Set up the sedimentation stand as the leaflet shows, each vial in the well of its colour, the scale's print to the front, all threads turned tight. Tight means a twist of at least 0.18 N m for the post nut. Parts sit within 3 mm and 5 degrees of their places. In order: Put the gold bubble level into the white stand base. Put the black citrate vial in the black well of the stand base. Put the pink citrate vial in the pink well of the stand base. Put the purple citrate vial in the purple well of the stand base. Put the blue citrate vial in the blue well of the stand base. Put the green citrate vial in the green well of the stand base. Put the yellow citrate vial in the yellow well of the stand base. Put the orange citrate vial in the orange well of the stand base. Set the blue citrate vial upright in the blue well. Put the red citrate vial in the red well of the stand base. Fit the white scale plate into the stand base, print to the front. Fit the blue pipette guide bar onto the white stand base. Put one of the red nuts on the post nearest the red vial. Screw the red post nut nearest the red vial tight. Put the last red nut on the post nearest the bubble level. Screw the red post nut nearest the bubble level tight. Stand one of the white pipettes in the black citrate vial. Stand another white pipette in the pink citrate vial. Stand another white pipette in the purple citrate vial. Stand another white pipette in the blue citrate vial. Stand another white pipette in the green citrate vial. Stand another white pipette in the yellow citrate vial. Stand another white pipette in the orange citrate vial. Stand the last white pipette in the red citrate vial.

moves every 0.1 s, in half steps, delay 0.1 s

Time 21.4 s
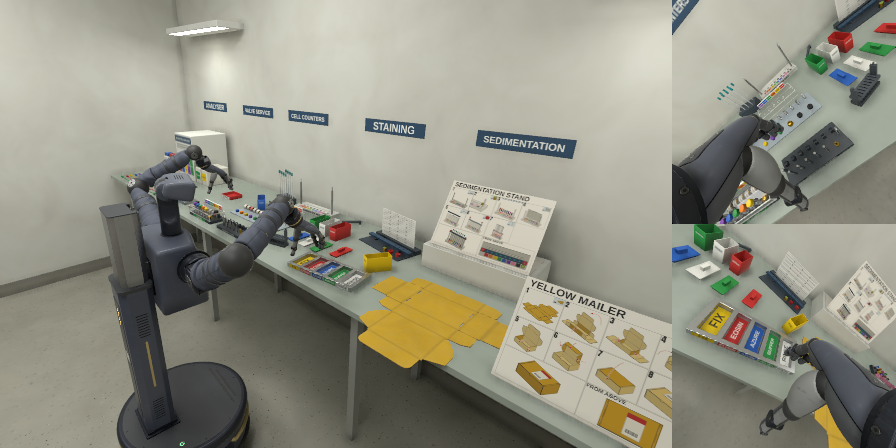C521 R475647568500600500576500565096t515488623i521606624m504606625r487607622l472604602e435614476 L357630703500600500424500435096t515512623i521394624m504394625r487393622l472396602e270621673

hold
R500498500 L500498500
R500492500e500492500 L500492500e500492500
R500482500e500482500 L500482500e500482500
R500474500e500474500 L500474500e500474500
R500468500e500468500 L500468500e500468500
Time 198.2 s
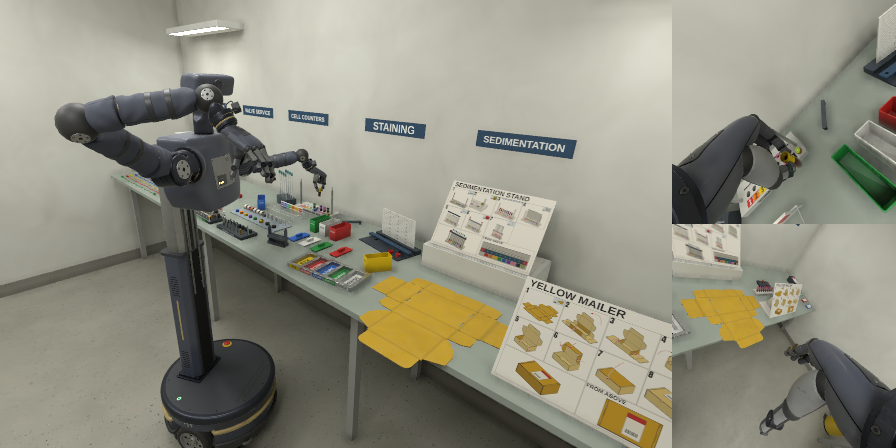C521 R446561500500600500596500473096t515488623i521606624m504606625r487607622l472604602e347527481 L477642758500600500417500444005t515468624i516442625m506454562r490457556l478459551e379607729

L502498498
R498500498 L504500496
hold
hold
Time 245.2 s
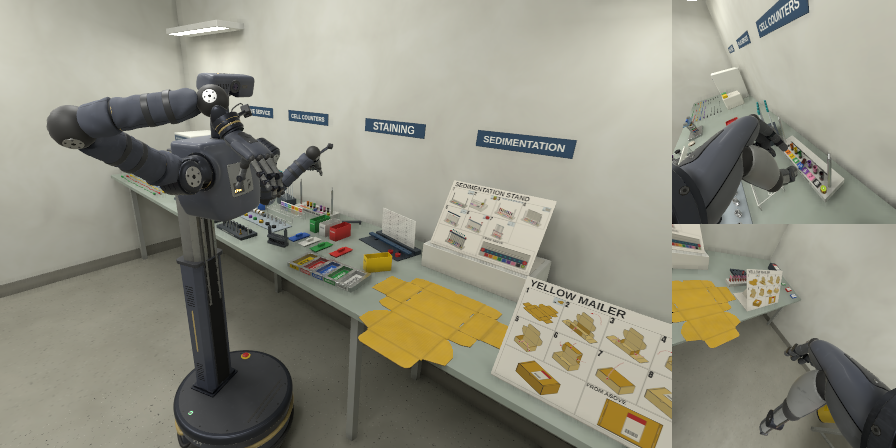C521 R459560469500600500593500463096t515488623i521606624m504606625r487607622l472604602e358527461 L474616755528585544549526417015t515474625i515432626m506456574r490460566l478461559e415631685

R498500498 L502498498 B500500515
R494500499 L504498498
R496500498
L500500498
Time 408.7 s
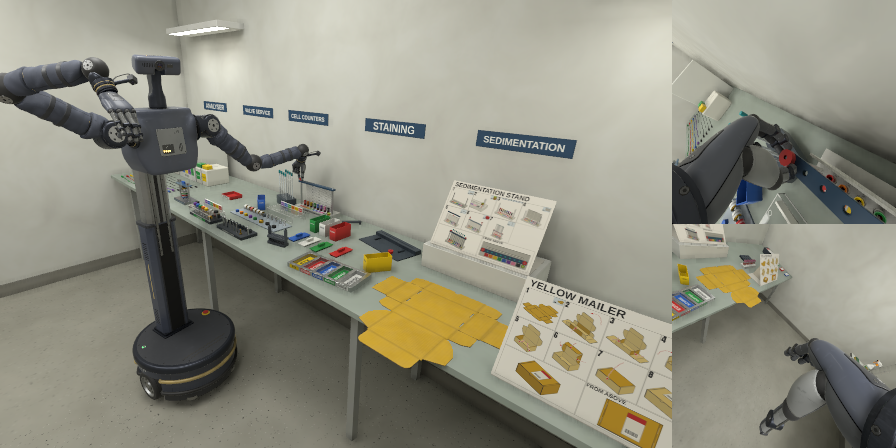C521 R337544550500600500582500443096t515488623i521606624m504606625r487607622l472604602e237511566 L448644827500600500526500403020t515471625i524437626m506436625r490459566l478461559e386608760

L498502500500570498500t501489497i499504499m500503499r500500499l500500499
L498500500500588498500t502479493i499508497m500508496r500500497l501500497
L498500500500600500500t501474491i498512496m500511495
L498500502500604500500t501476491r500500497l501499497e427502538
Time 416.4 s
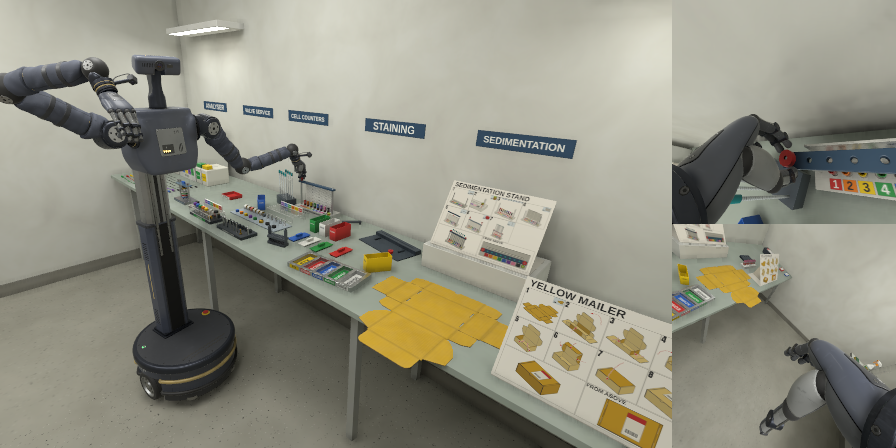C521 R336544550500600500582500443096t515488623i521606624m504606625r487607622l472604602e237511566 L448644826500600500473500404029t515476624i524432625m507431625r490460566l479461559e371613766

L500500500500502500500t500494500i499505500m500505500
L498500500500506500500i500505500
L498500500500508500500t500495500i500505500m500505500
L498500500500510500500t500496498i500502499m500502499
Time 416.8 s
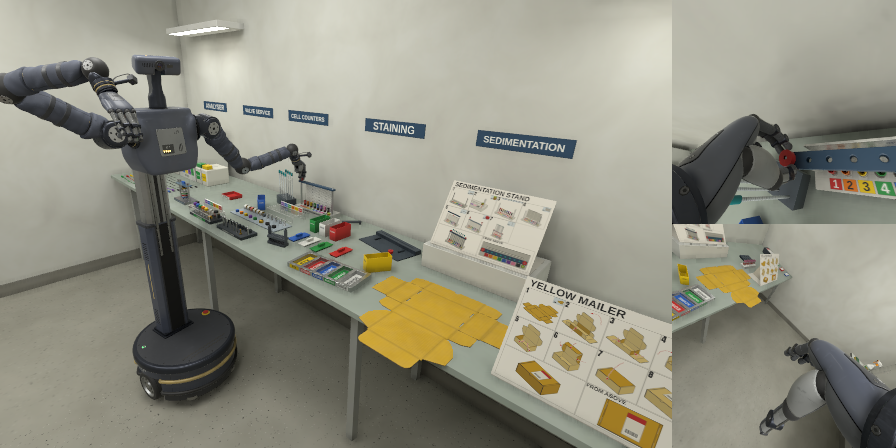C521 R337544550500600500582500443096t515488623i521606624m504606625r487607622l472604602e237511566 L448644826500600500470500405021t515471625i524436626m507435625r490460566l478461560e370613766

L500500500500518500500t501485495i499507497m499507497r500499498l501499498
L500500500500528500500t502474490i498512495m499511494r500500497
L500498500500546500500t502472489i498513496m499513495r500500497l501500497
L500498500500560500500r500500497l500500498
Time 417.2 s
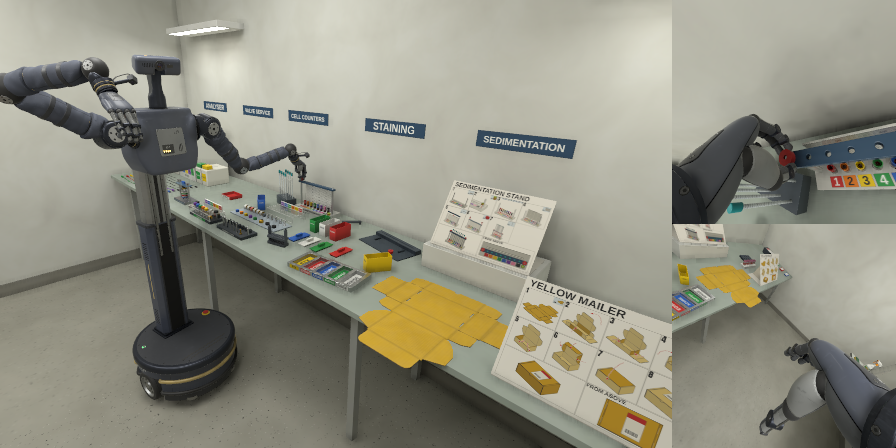C521 R337544550500600500582500443096t515488623i521606624m504606625r487607622l472604602e237511566 L448644826500600500455500411017t517469624i524438625m506437624r490460564l479460558e366613768

L500498500500566500500m500512495r500500497l500500498
L500498500500568500500t499476491m500511495r500500497l500500498
L500498500500568500500t498475490r500500497l501499498
L500498500500568498500t497474489i498513495m500511495l501499498
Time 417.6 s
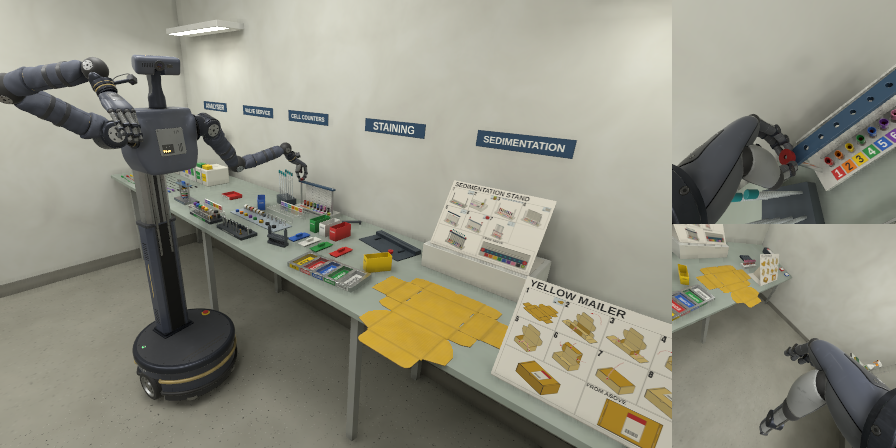C521 R336544550500600500582500443096t515488623i521606624m504606625r487607622l472604602e237511566 L448644826499600500418500443016t519468624i524438625m505438624r490460560l479460555e361610773

L500498500500564498500t496474489r500499497l500499498
L500498500500558500500t495474489l500500498
L502498500500538500500
Lt493474490i497514495r499499499l500499499
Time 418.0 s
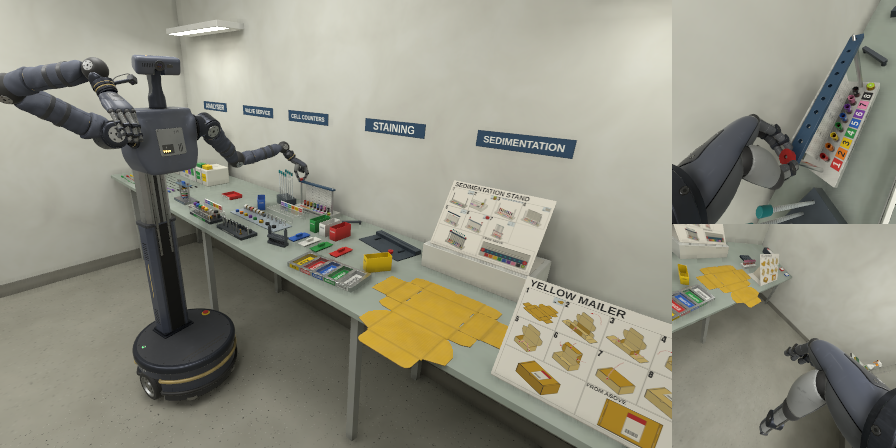C521 R336544550500600500582500443096t515488623i521606624m504606625r487607622l472604602e237511566 L448644827500600500402500483015t521468624i524438625m505439624r490459557l479459552e361604778

hold
Lt491474489m500509496r500499499l500499499
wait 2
Lt495485495i499508498m501505498
Lt500499500i500501500m500501500
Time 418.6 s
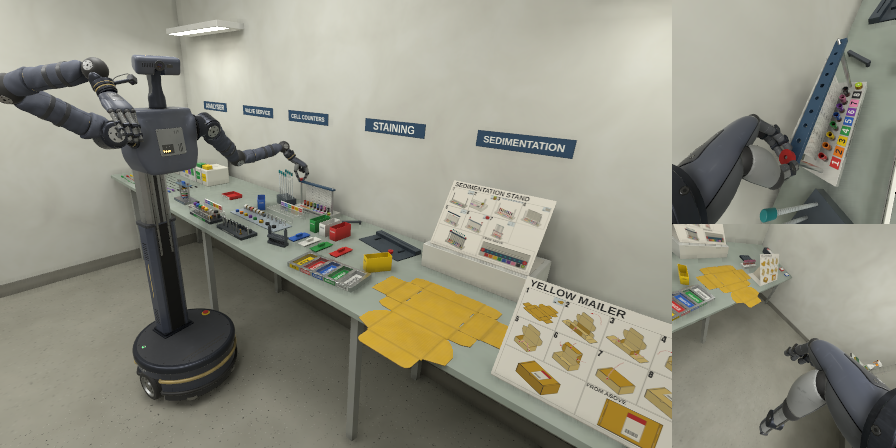C521 R336544550500600500582500443096t515488623i521606624m504606625r487607622l472604602e237511566 L448644827500600500401500485017t522470624i523437625m505439625r490458556l478458551e361604778

Lt500501500i500499500m500499500
Lt499502500i500498500m500497500
Lt499503500i500496500m500496500
Li500496500m500496500
L498500500t499503500i500498500m500498500
Lt498502500i500499500m500499500r500501502l500501501
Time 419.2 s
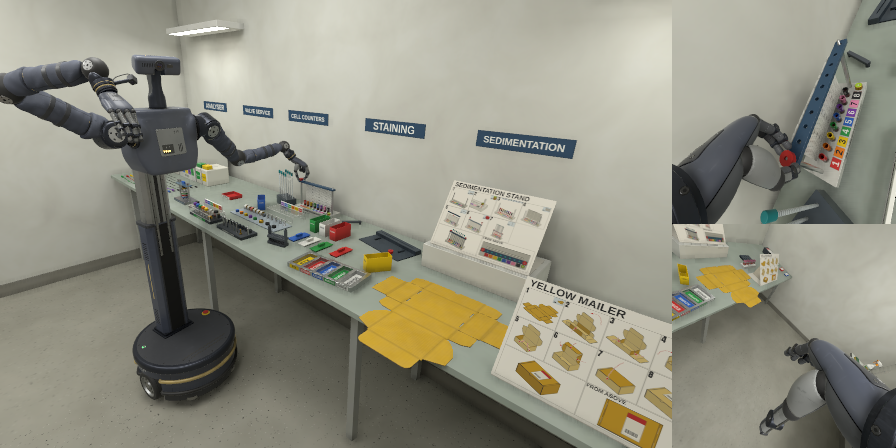C521 R336544550500600500582500443096t515488623i521606624m504606625r487607622l472604602e237511566 L448644826500600500401500486025t521473624i523433625m505434624r490458556l478458551e362604778

Lt496502500m501498500r500501504l500501503
Lt496501500i501499500m501498501l501503504
Lt496501500r500501506l501501505
hold
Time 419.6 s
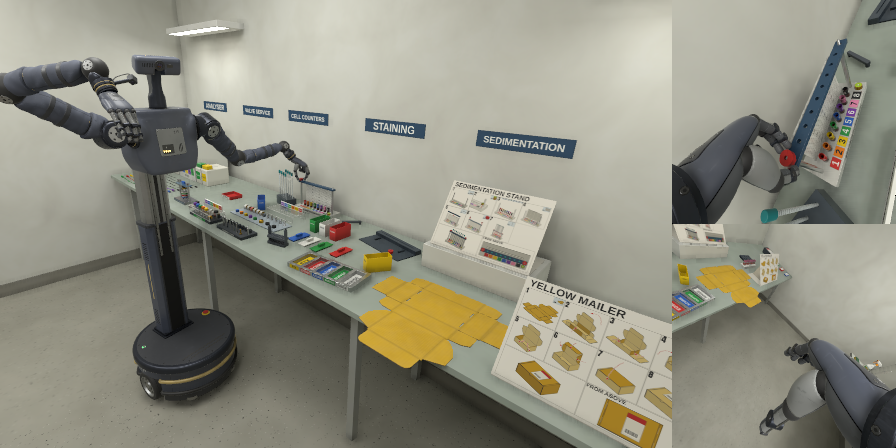C521 R337544550500600500582500443096t515488623i521606624m504606625r487607622l472604602e237511566 L448644826500600500401500486028t517475624i524432625m506432625r490459560l479461554e362604778

Lm500499500r500500504l500500503
Lr500500502
Lr500500502l500500502
hold
hold
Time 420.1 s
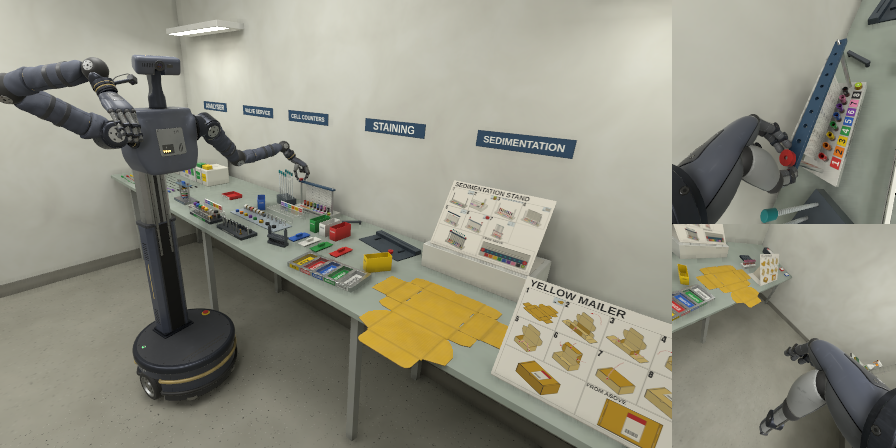C521 R337544550500600500582500443096t515488623i521606624m504606625r487607622l472604602e237511566 L448644826500600500401500486029t515475624i524432625m506431625r490460566l479461559e361604778

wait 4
L498498500500488500500
L498498500500472500500
L500500498500456500500
L502500498500444500500
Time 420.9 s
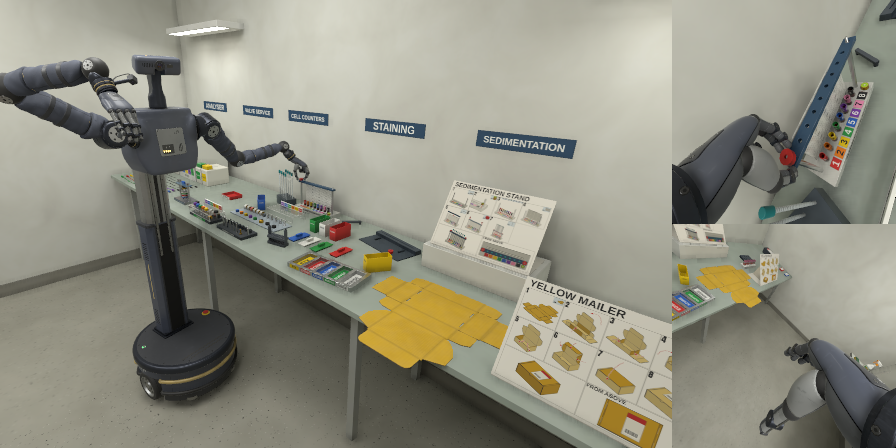C521 R337544550500600500582500443096t515488623i521606624m504606625r487607622l472604602e237511566 L448644827500600500404500472029t515475624i524432625m506431625r490460566l479461559e360607776

L500500498500434500500
L500500500500424500500
L502500500500420500500
L502500500500422500500
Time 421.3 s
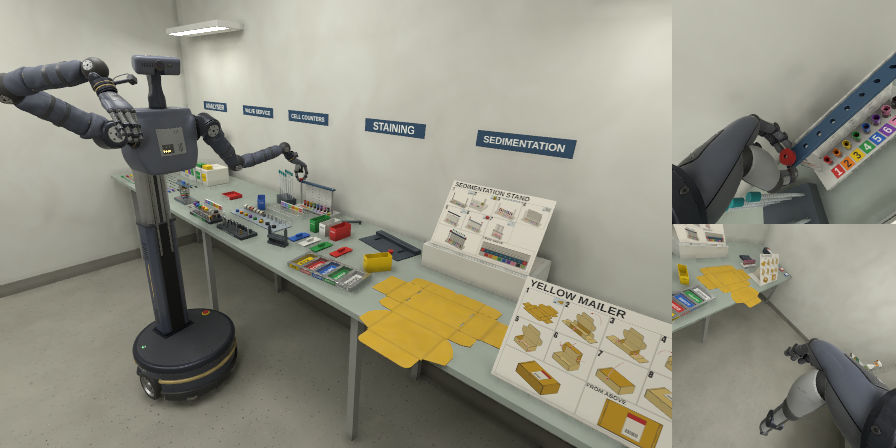C521 R336544550500600500582500443096t515488623i521606624m504606625r487607622l472604602e237511566 L448644826500600500430500428029t515475624i524432625m506431625r490460566l479461559e363612770

L500500500500440500500
L500500500500462502500
L500500500500482502500
L498498502500494500500
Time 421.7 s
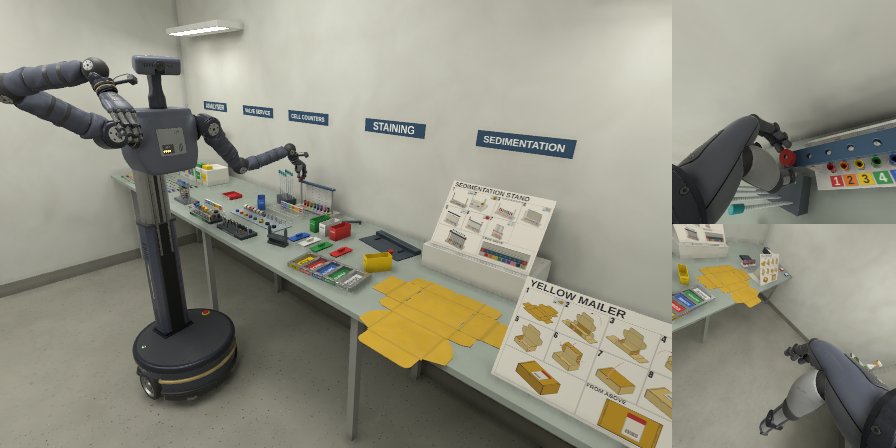C521 R337544550500600500582500443096t515488623i521606624m504606625r487607622l472604602e237511566 L448644826500600500462500407029t515475624i524432625m506431625r490460566l479461559e368613767

hold
L500500500
hold
hold
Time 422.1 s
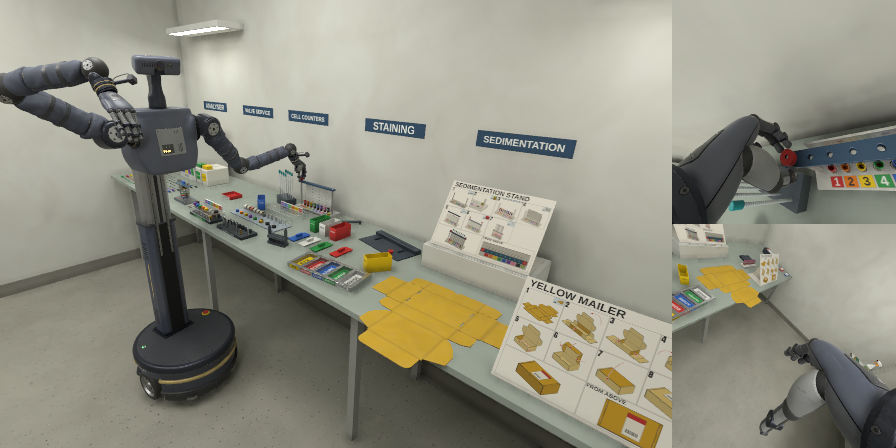C521 R336544550500600500582500443096t515488623i521606624m504606625r487607622l472604602e237511566 L448644826500600500463500407029t515475624i524432625m506431625r490460566l479461559e368613767

hold
hold
L500500500
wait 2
L502500500500502500500t500495500i500505500m500505500
L502500500500504500500
L500500500500508500500t500495500i500505500m500505500
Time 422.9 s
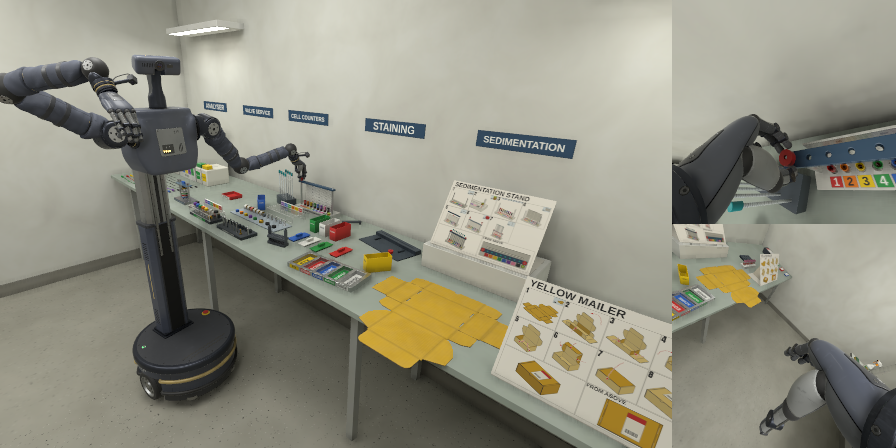C521 R337544550500600500582500443096t515488623i521606624m504606625r487607622l472604602e237511566 L448644826500600500462500408022t516472624i524435625m506435625r490460566l479461559e369613767

L500498500500514500500t499496500i500504500m500505500
L500498500500524500500t500491497i499504499m500504498r500500499
L500500500500534500500t501480493i498509497m500509496r500500497l500500498
L500500500500554500500t502472489i498513495m499513494l501500497
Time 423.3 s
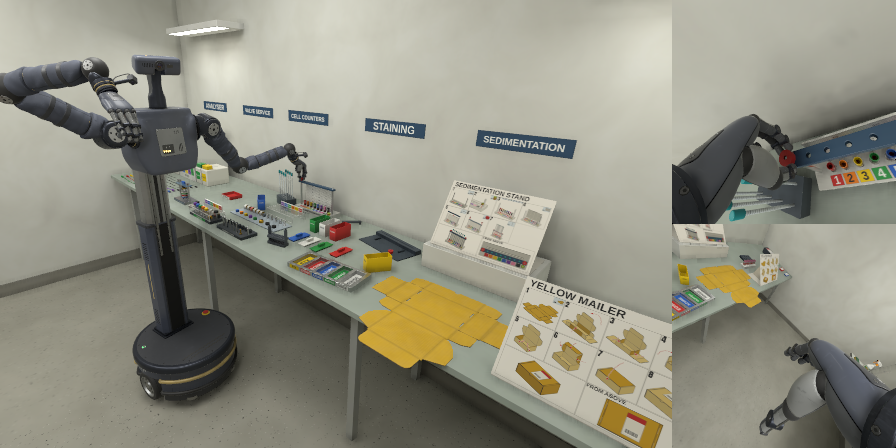C521 R337544550500600500582500443096t515488623i521606624m504606625r487607622l472604602e237511566 L448644826500600500447500415018t517470624i524438625m506437625r490460565l478461559e366613769

L500500500500572500500r500500497
L500498500500578500500t499472489i498515495m500512495r500500497l501499498
L500498500500578498500t496473489l500500498
L502498500500576498500t492474490r500500497l500500498
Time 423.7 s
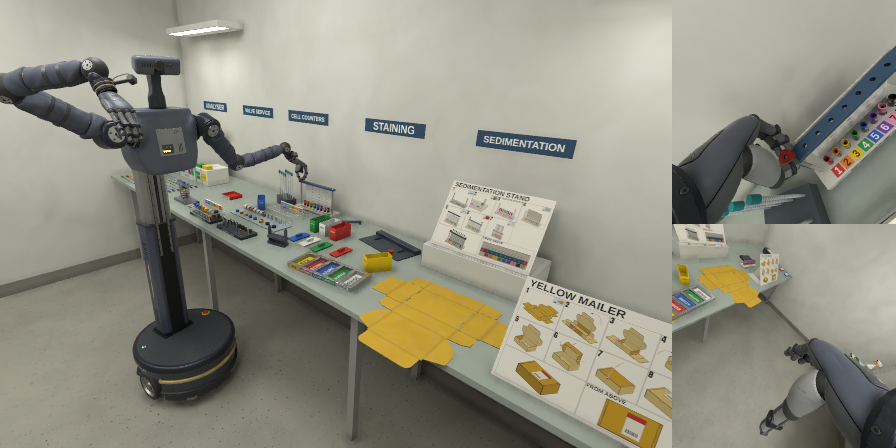C521 R336544550500600500582500443096t515488623i521606624m504606625r487607622l472604602e237511566 L448644827499600500411500455014t524467624i524438625m505440624r491460561l479460555e360608775

L504498498500568498500t490475490l500500498
L504498496500542500500t489477491i497515495m501507497r500499497l500499498
Lt487480492i498512496m501503498l500499498
Lt485483493i498510496m501501499r499499498l500499498
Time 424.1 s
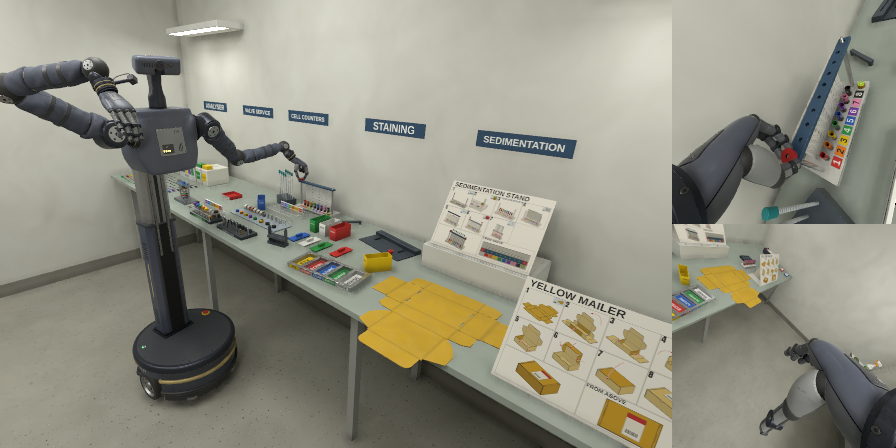C521 R337544551500600500582500443096t515488623i521606624m504606625r487607622l472604602e237511566 L448644827500600500401500485013t525468624i524437626m505442624r491459558l479459553e361604779

Lt485485494i499509497r499499499
Li499511496m501501499r499499499l500499499
Lt487481493i498513496m501504498r500499499
Lt488477491i498514495m501506497r500498499
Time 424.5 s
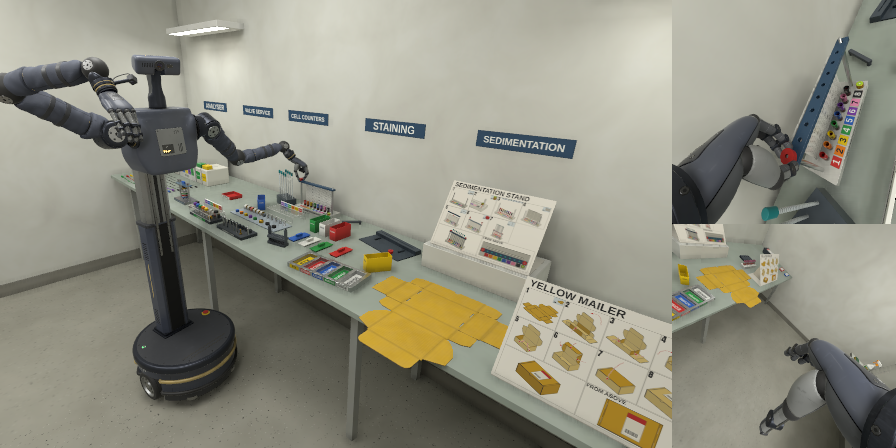C521 R336544551500600500582500443096t515488623i521606624m504606625r487607622l472604602e237511566 L448644827500600500401500485015t520469624i524437625m505441624r490458556l478458551e361604778

Lt489474490i497515495m501507497
L502500498500500500500t489474489
hold
Lt488474489
hold
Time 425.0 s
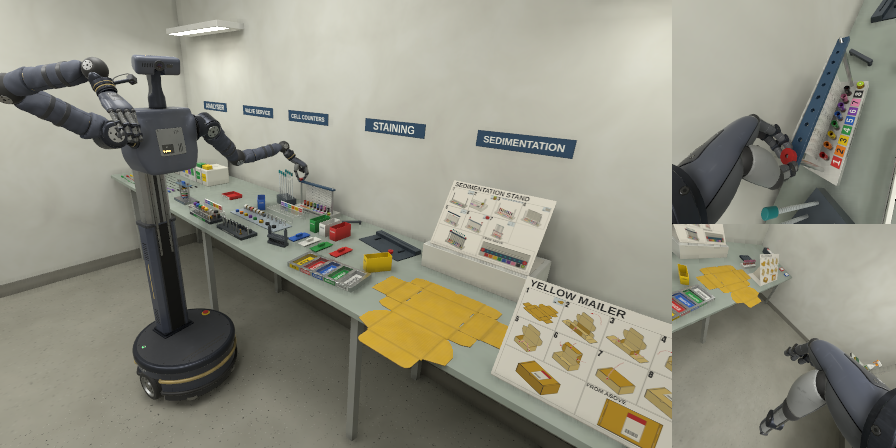C521 R336544550500600500582500442096t515488623i521606624m504606625r487607622l472604602e237511566 L448644827500600501401500484015t519469624i524437625m505441624r490457556l478458551e361604778

Lt490478491i498513495m500506497
Lt495491497i499506498m500502499
Lt501500500i500499500m500499500
L502500498t500502500i500498500m500498500
Lt499502500i500497500m500496500
Lt498503500i500496500m500495500
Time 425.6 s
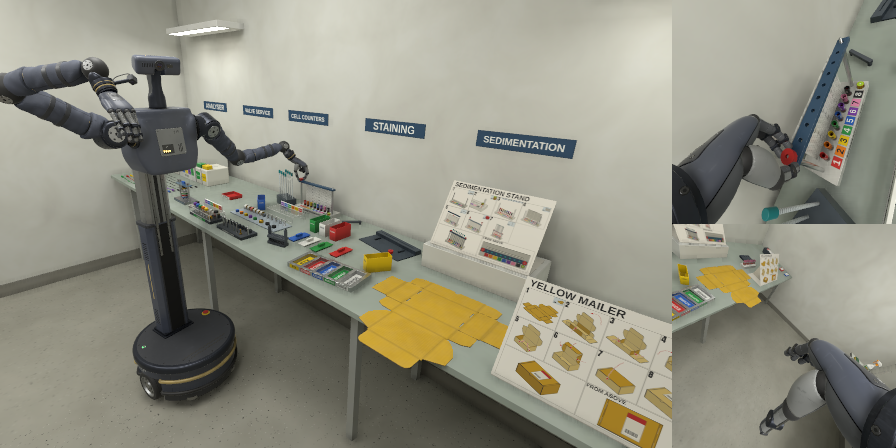C521 R336544550500600500582500443096t515488623i521606624m504606625r487607622l472604602e237511566 L448644827500600501401500485021t520472624i524434625m504439624r490457556l478458551e361604778

Lt497504500m501493501r500502503l501502502
Lt496504500m501494501r500503504l500501503
Lt497502500r500502506l500502505
Lt498500500m501499500r500501504l500501504
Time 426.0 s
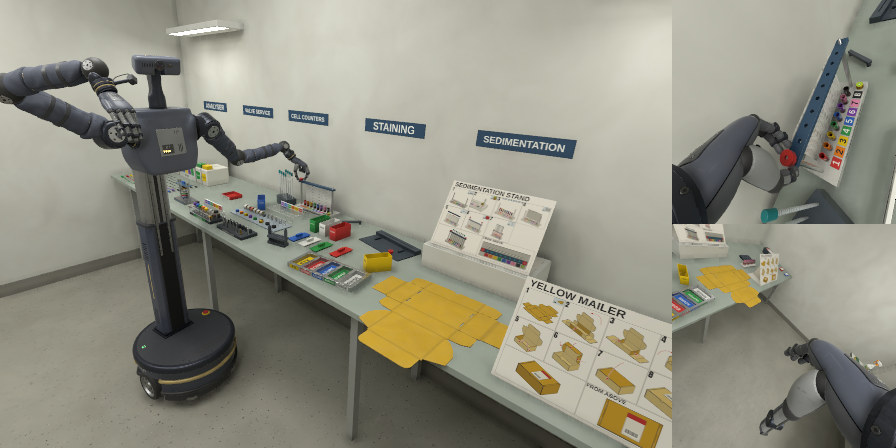C521 R336544550500600500582500442096t515488623i521606624m504606625r487607622l472604602e237511566 L448644827500600501401500485030t516476624i524431625m505432625r490460560l478460554e361604778

hold
Lr500500502l501500502
Lr500500502
Lr500500502l500500502
Lr500500502
Lr500500502l500500501
hold
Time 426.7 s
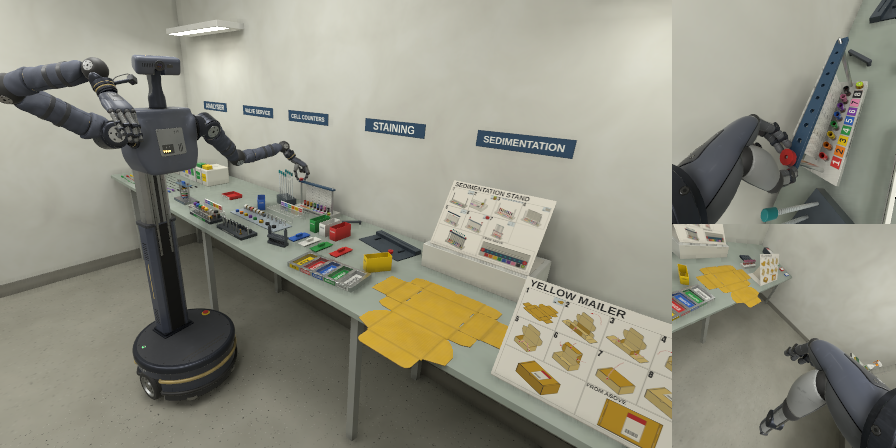C521 R336544550500600500582500443096t515488623i521606624m504606625r487607622l472604602e237511566 L448644827500600500401500485029t516475624i524431625m506431625r490460566l478461559e361604778

hold
L498498500500502500500
hold
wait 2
L502484498t499502500i500498500m500498500
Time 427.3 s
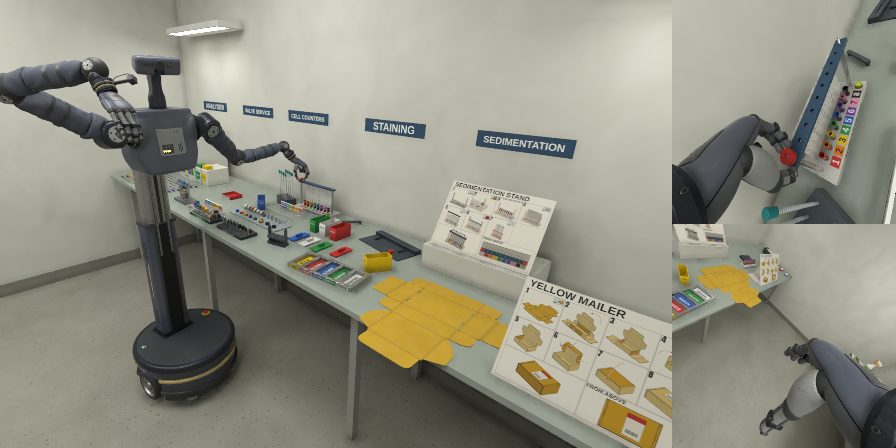C521 R336544550500600500582500443096t515488623i521606624m504606625r487607622l472604602e237511566 L448644827500600500401500486029t516475624i524431625m506431625r490460566l478461559e361604779

L502470496
L499464494m500498500
L493464491498496500500
L482460479498488500500
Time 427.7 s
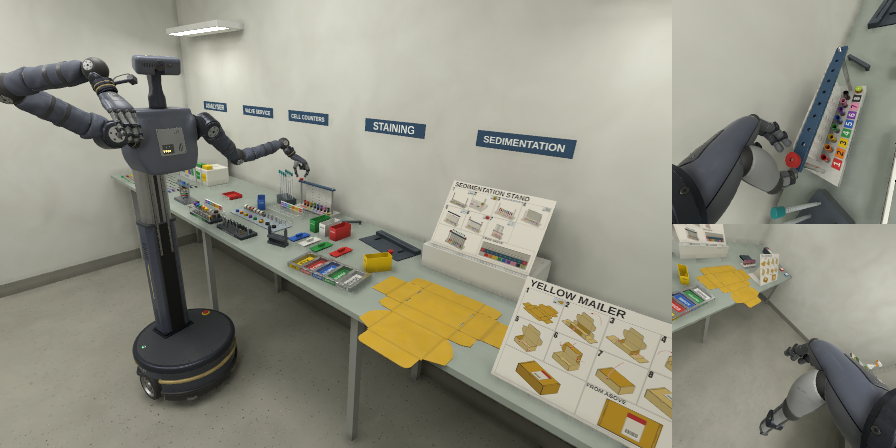C521 R337544550500600500582500443096t515488623i521606624m504606625r487607622l472604602e237511566 L448637826500600500401500485033t515477624i524429625m506429625r490460566l478461559e360603780

L473458466500478500500
L466454459500470500500
L462450455500468500500
L462450457500468500500
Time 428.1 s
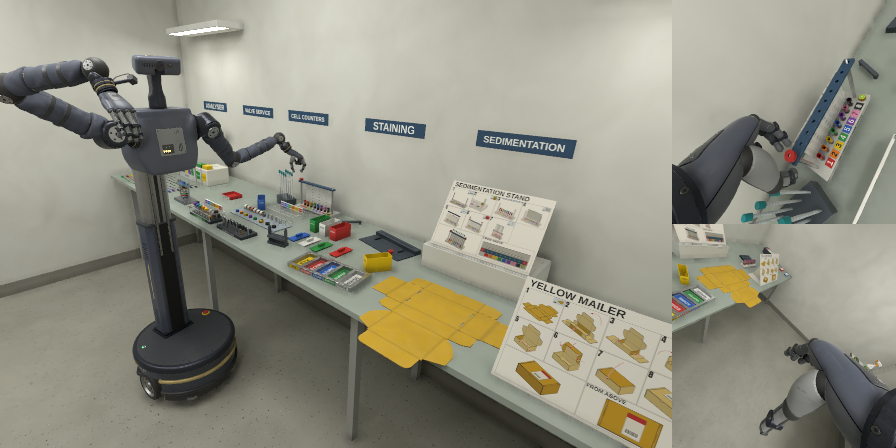C521 R336544550500600500582500443096t515488623i521606624m504606625r487607622l472604602e237511566 L441627817500600500406501465033t515477624i524429625m506429625r490460566l478461559e352608777

L465452461498470500500
L469464470498478502500
L476476480500488502500
L487488489500494502500
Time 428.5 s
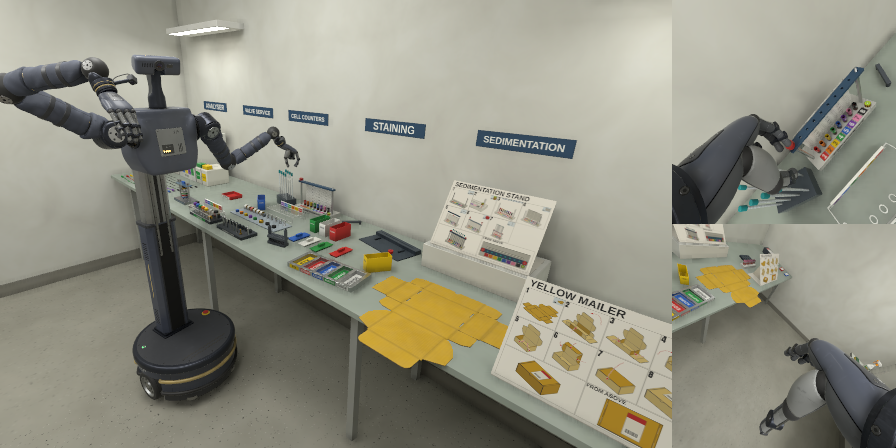C521 R336544550500600500582500443096t515488623i521606624m504606625r487607622l472604602e237511566 L434619811500600501413501450033t515477624i524429625m506429625r490460566l478461559e347610775

hold
hold
hold
hold
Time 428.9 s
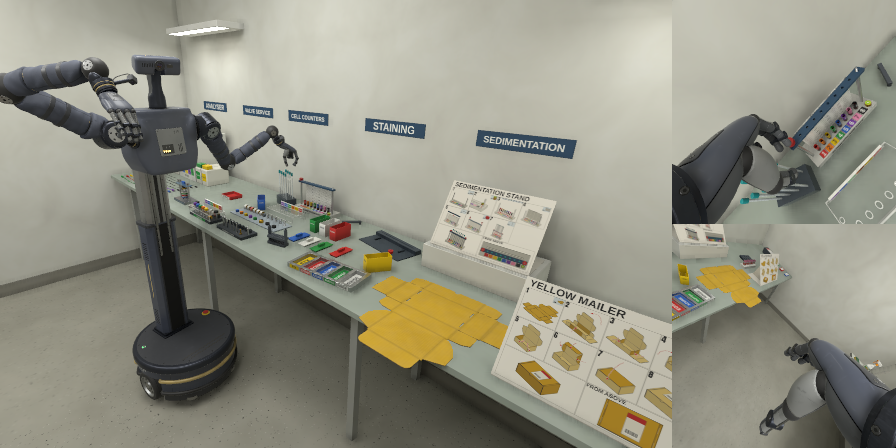C521 R337544550500600500582500443096t515488623i521606624m504606625r487607622l472604602e237511566 L434618810500600500414500449033t515477624i524429625m506429625r490460566l478461559e347610776

B501500499
B509500492
B524500479
B540499464
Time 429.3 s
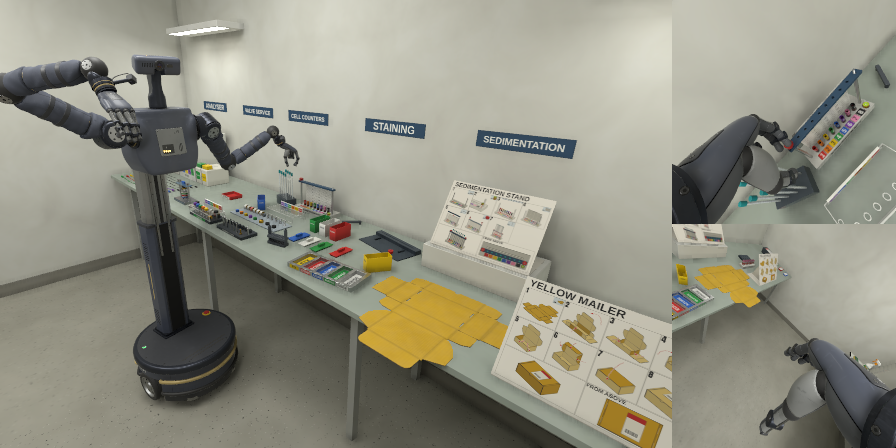C521 R335543548501600499580499441096t515488623i521606624m504606625r487607622l472604602e238511565 L439618806500600500413500451033t515477624i524429625m506429625r490460566l478461559e353610772

R513506487 L513502487 B549498455
B550498455
B542498463
B528499476
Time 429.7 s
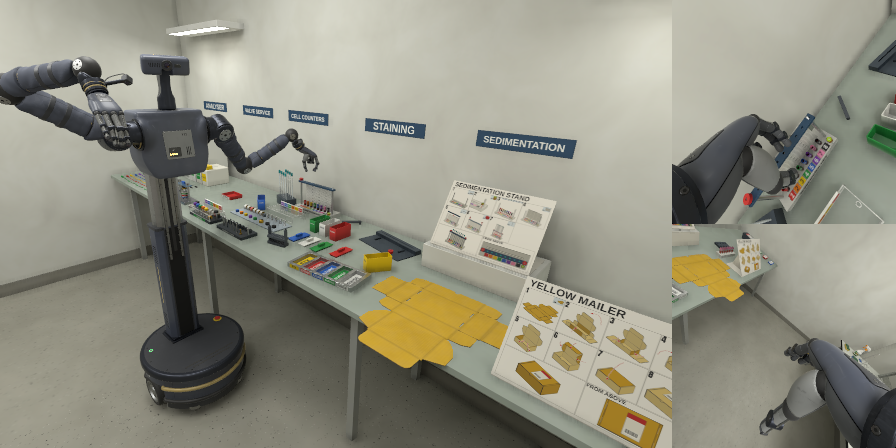C521 R338545528499600501572501431096t515488623i521606624m504606625r487607622l472604602e240511561 L473619771499600501407500463033t515477624i524429625m506429625r490460566l478461559e381610751

L487496513498500498500 B512500491
R486492519 L486498519 B507500499
B512500499
B523500495
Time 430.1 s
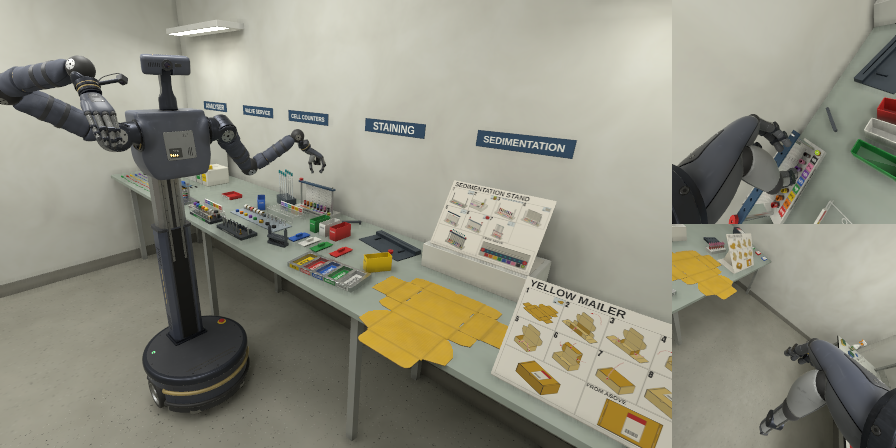C521 R335543528501600499571499429096t515488623i521606624m504606625r487607622l472604602e242511559 L475618767500600499406500465033t515477624i524429625m506429625r490460566l478461559e386610746

B533499492
B542499489
B549499488
B555499488
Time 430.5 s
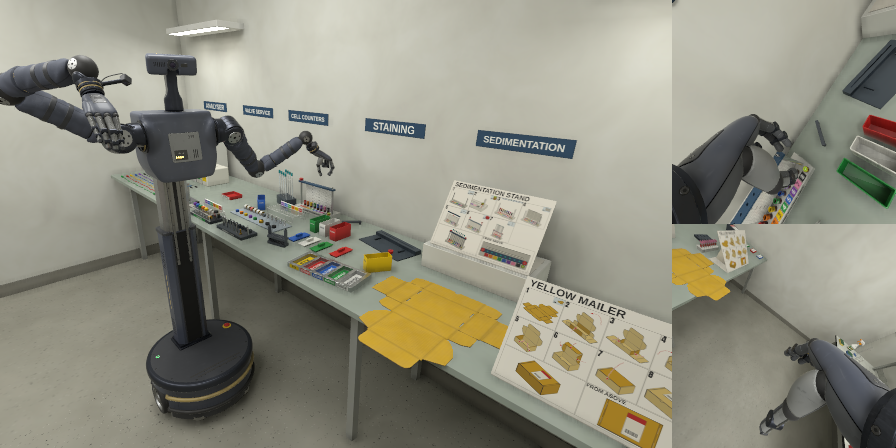C521 R345544513500600500569500427096t515488623i521606624m504606625r487607622l472604602e250511549 L492618748500600500405500468033t515477624i524429625m506429625r490460566l478461559e401610732

B560499486
B565499485
B568499484
B570499483
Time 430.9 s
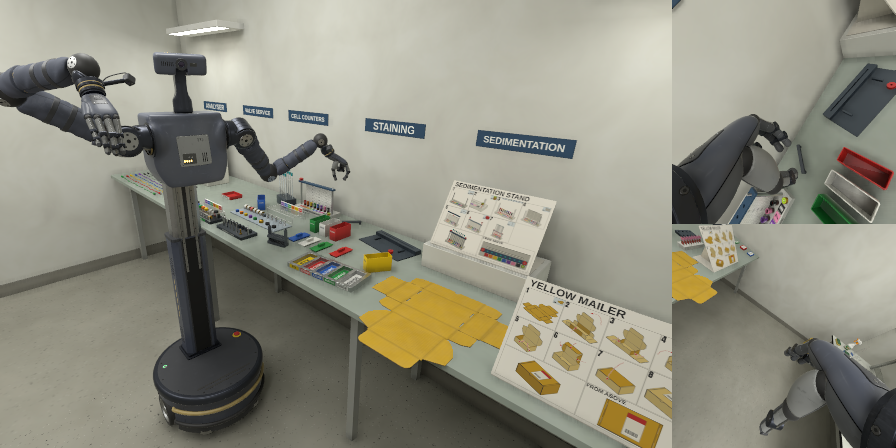C521 R357544493500600500565500424096t515488623i521606624m504606625r487607622l472604602e264511533 L515618722500600500404500472033t515477624i524429625m506429625r490460566l478461559e423610708

B570499483
B569499483
B567499484
B564499485
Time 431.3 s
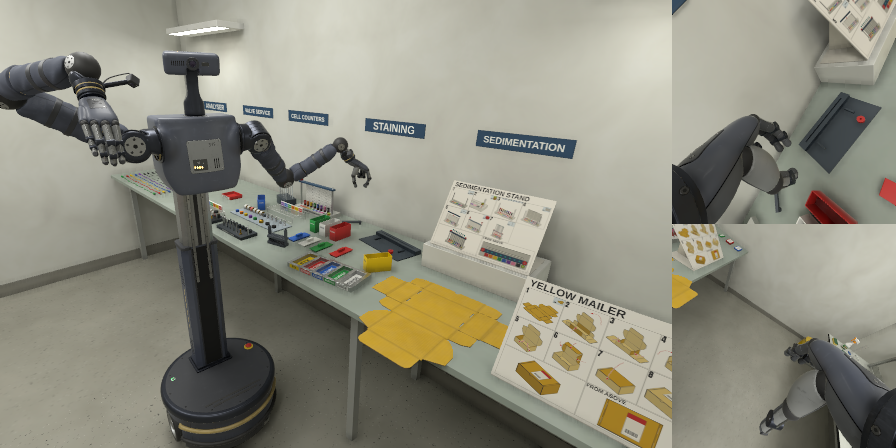C521 R369544469500600500561500421096t515488623i521606624m504606625r487607622l472604602e279511514 L538618689500600500403500477033t515477624i524429625m506429625r490460566l478461559e446610682

B559499486
B553499487
B546499489
B539499492
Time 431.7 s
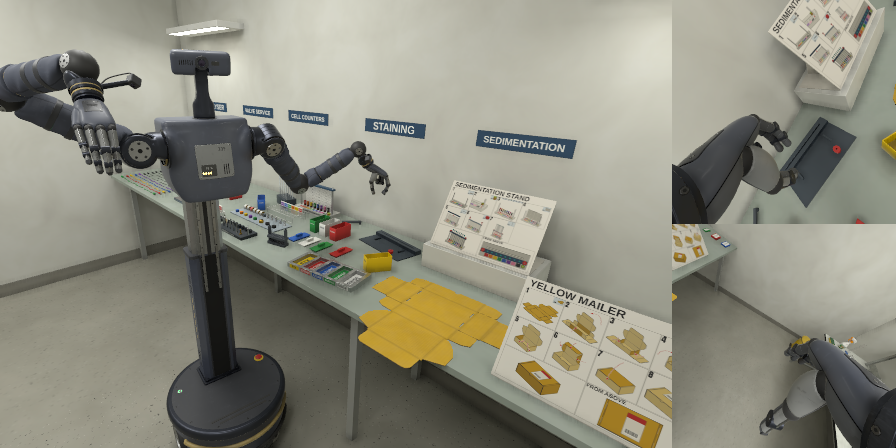C521 R378544450500600500558500419096t515488623i521606624m504606625r487607622l472604602e289511499 L556619663500600500402500481033t515477624i524429625m506429625r490460566l478461559e463610660

B530500494
B521500496
B512500497
hold
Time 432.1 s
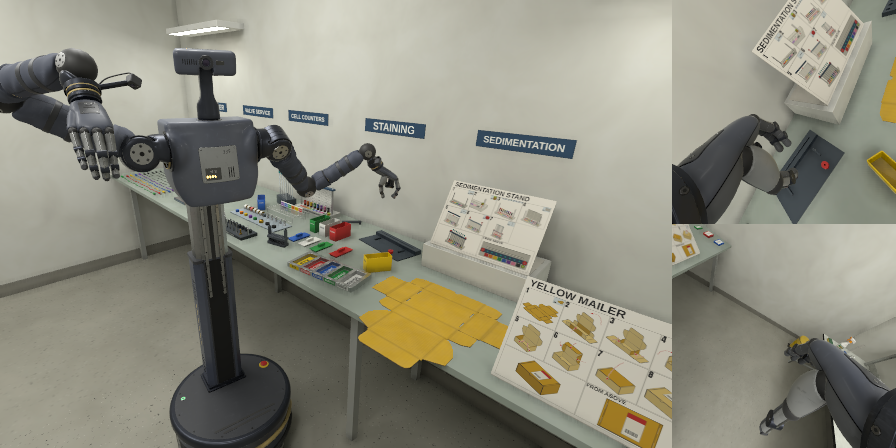C521 R382544442500600500557500418096t515488623i521606624m504606625r487607622l472604602e294511492 L563618653500600500402500482033t515477624i524429625m506429625r490460566l478461559e470610650

hold
hold
hold
hold
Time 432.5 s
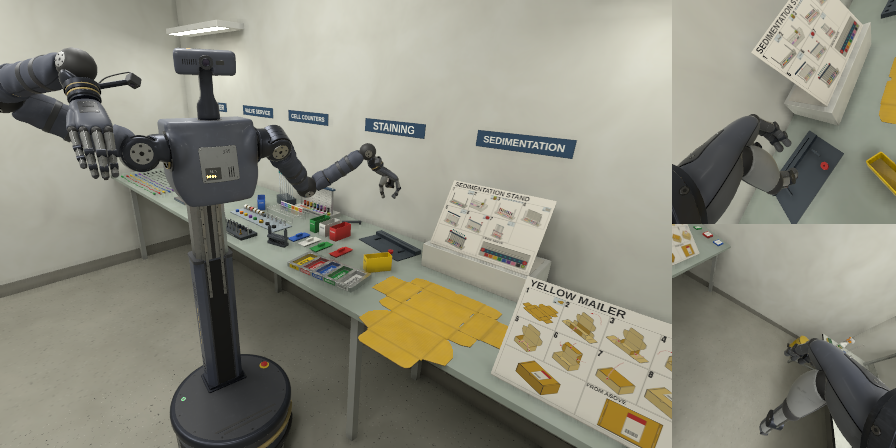C521 R381544443500600500557500418096t515488623i521606624m504606625r487607622l472604602e294511492 L562618654500600500402500482033t515477624i524429625m506429625r490460566l478461559e470610650

hold
hold
hold
hold
